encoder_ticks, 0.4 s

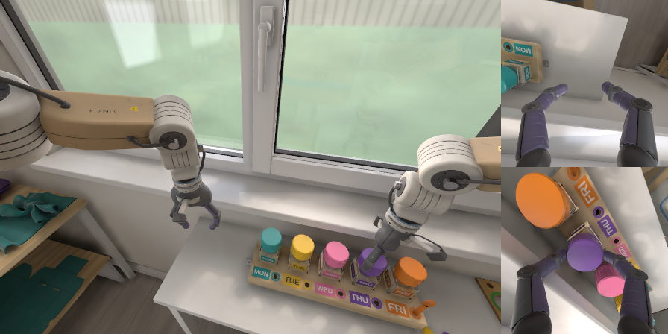R joints 109 37 -124 105 -64 7 26, 386 -299 139, 0 0 -100, -63 78 0, 54, tips 0 -35 146, 0 36 147. L joints 107 12 -114 83 -71 18 72, 436 156 183, 0 0 -100, 0 100 0, 54, tips 0 35 146, 0 -35 147. Torso joints 517. Base. Camera 108 3 639, 79 4 -61, 5 -100 0
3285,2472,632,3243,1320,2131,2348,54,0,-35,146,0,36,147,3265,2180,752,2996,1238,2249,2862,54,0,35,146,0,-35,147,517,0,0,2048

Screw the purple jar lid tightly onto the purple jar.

3249,2485,686,3238,1280,2109,2697,37,0,-23,143,0,17,143,3265,2180,752,2996,1238,2249,2862,53,0,35,146,0,-35,146,517,0,0,2048
